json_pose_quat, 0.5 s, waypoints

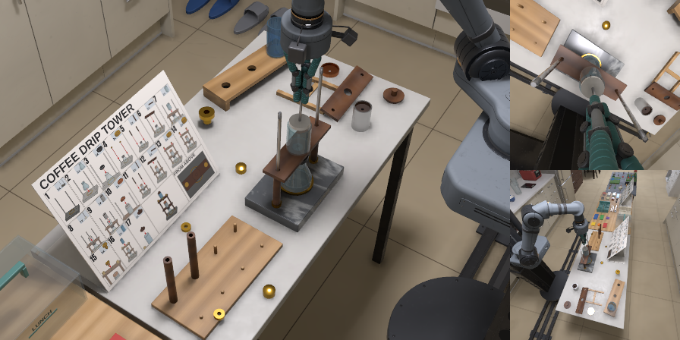R 489 171 309, 0 0 -100, 97 -26 0, 4. Base. Camera -74 1192 1369, 37 -55 -74, -83 -56 0
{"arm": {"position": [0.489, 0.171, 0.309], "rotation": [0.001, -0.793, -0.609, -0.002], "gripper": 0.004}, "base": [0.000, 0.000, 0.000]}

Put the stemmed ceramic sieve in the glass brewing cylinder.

{"arm": {"position": [0.488, 0.171, 0.295], "gripper": 0.001}}
